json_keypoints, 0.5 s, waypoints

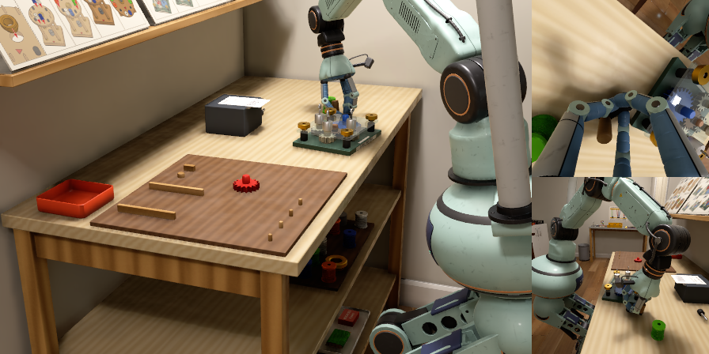R 321 -413 30, -28 21 -93, 11 98 19, 9, tips 0 -8 143, 9 -7 139, -11 13 146. Base. Camera -100 1387 554, 32 -88 -36, -94 -33 -1
{"arm": {"points": [355.0, -438.5, 142.0, 319.5, -426.8, 27.1, 322.6, -398.7, 32.6], "thumb": [0.0, -8.5, 143.3], "index": [9.4, -7.5, 138.9], "middle": [-10.9, 12.6, 145.5]}, "base": [0.0, 0.0, 0.000]}

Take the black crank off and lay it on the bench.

{"arm": {"points": [354.3, -437.9, 140.3, 319.5, -422.2, 26.1, 321.7, -402.7, 29.8], "thumb": [0.0, -9.5, 143.3], "index": [8.4, -7.5, 138.9], "middle": [-9.9, 12.6, 145.5]}, "base": [-0.1, 0.0, 0.000]}
